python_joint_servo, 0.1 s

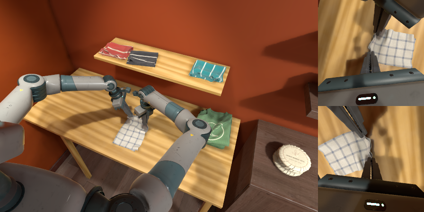R joints 73 26 -85 81 -104 79 3, 685 -114 42, 4 10 -99, 79 -61 -3, 4. L joints 84 16 -104 71 102 -55 -29, 707 -16 61, 3 -35 -94, -98 -18 4, 3. Torso joints 739. Base. Camera -9 -333 983, 66 13 -74, 21 -98 2
right.servo_j([1.269, 0.450, -1.480, 1.420, -1.818, 1.381, 0.058])
right.gripper.move(0.004)
left.servo_j([1.471, 0.272, -1.824, 1.238, 1.778, -0.967, -0.499])
left.gripper.move(0.003)
torso.move(0.739)
base.move(0.000, 0.000, 0.000)

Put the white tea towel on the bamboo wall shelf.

right.servo_j([1.273, 0.456, -1.479, 1.436, -1.815, 1.386, 0.051])
right.gripper.move(0.000)
left.servo_j([1.471, 0.274, -1.825, 1.243, 1.776, -0.969, -0.499])
left.gripper.move(0.000)
